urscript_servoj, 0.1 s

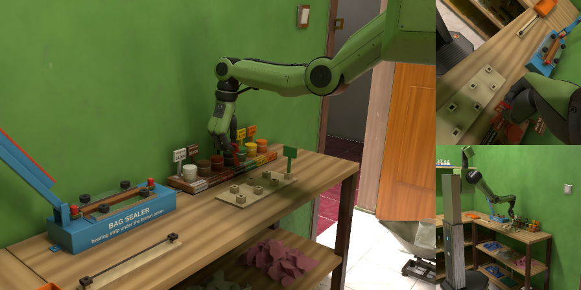R joints 42 -9 52 -91 -90, 596 -94 937, 10 -50 -86, -6 86 -50, 4, tips 15 36 124, 23 55 125, 6 56 124, -10 42 58. Torso joints 854. Base. Camera -174 827 1320, 63 -71 -30, -74 -67 1
servoj([0.7301, -0.1576, 0.9097, -1.5951, -1.5744])
rq_move(243)
set_thumb([0.015, 0.036, 0.124])
set_index([0.023, 0.055, 0.125])
set_middle([0.006, 0.056, 0.124])
set_ring([-0.010, 0.042, 0.058])
set_torso([0.854])
set_base([0.000, 0.000, 0.0000])

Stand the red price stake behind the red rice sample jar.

servoj([0.7196, -0.1574, 0.9496, -1.5536, -1.4436])
rq_move(255)
set_thumb([0.016, 0.046, 0.121])
set_index([0.023, 0.050, 0.123])
set_middle([0.006, 0.052, 0.123])
set_ring([-0.010, 0.042, 0.056])
set_base([0.000, 0.000, 0.0003])
